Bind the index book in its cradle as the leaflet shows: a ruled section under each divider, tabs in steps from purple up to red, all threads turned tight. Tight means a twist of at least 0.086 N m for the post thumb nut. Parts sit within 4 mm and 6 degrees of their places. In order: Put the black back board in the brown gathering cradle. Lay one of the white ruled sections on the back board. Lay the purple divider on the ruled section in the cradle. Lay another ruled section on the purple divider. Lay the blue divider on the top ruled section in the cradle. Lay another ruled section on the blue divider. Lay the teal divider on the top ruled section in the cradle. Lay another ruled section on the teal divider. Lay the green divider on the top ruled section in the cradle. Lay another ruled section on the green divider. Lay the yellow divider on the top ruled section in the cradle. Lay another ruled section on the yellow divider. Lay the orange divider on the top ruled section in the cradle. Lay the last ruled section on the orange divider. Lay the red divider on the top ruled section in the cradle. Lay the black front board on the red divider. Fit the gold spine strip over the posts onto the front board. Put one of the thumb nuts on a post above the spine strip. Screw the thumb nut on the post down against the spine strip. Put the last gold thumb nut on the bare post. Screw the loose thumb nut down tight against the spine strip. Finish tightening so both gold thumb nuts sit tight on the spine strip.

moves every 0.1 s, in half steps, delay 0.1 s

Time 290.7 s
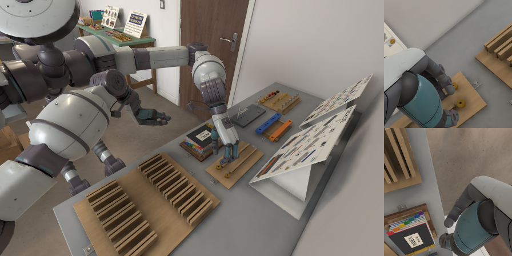C538 R478608404593532520462583541004t521541653i524576654m509554593e400593286 L534630375499600500442499581030t522467653i534417654m509417654e511575512

L500510483499502498500
L500506493
hold
hold
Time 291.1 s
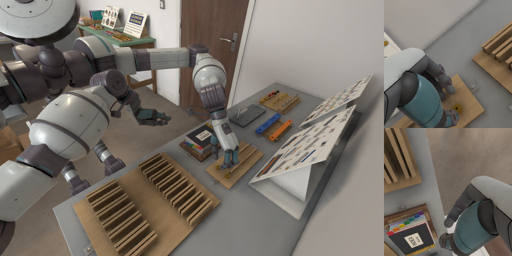C538 R478608404593532520462583541004t521541653i524576654m509554593e400593286 L534632373500600500443500582030t522467653i534417655m509417654e512575510

L500508500
L500516500
L500524500
L500528500
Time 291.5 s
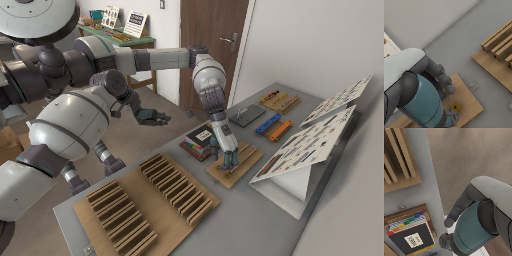C538 R478608404593532520462583541004t521541653i524576654m509554593e400593286 L534634373500600500443500582030t522467653i534417655m509417654e512576510

L500530500
L500526500
L500518500
L500512500
